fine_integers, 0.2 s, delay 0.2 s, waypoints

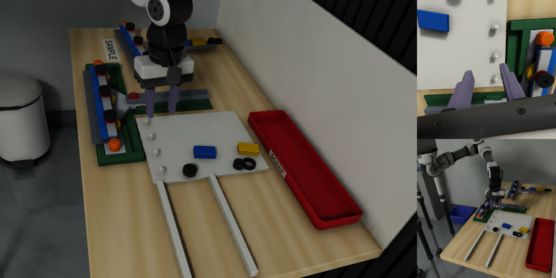R 662 18 79, -1 -1 -100, -98 -20 1, 41. Base. Camera 512 -601 536, 31 71 -64, 95 -29 15
66152,1751,7879,24216,-19766,5,4058,0,0,0

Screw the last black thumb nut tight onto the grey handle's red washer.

69054,-7572,6800,29655,-9788,-81,4058,-58,30,-2
